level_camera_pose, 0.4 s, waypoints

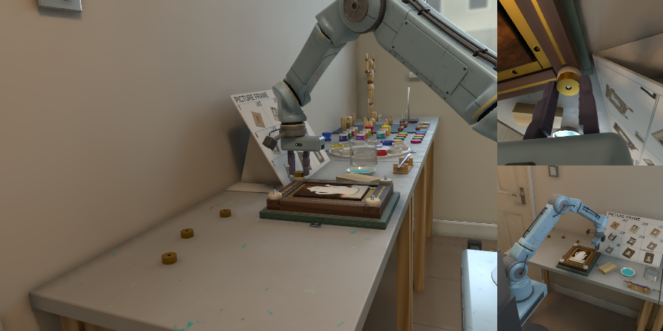R 101 236 1043, -1 100 0, -86 -1 51, 26. Base. Camera 304, -1 20 98, 100 7 0
R525559511499600500414499551026 B500500500

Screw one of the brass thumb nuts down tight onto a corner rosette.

R526559512499600500451499587000
